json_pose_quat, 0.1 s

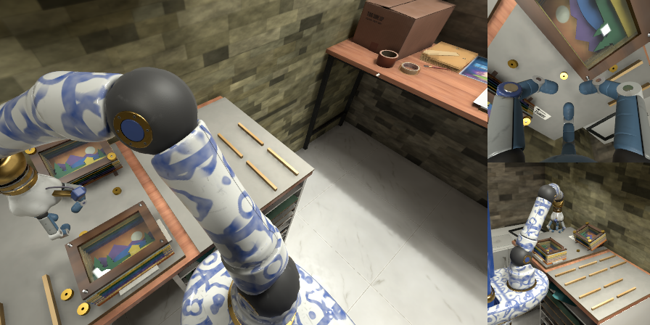R 456 265 151, 0 0 -100, -34 94 0, 36, tips 0 -26 133, 22 13 132, -22 13 132. Base. Camera 0 103 663, 50 -40 -77, -63 -78 0
{"arm": {"position": [0.456, 0.265, 0.151], "rotation": [0.001, 0.172, -0.985, 0.001], "gripper": 0.036, "thumb": [0.000, -0.026, 0.133], "index": [0.022, 0.013, 0.132], "middle": [-0.022, 0.013, 0.132]}, "base": [0.000, 0.000, 0.000]}

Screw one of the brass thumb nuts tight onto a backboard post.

{"arm": {"position": [0.462, 0.269, 0.146], "rotation": [0.001, 0.320, -0.947, 0.001], "thumb": [0.000, -0.026, 0.132], "index": [0.022, 0.013, 0.133], "middle": [-0.022, 0.013, 0.133]}}
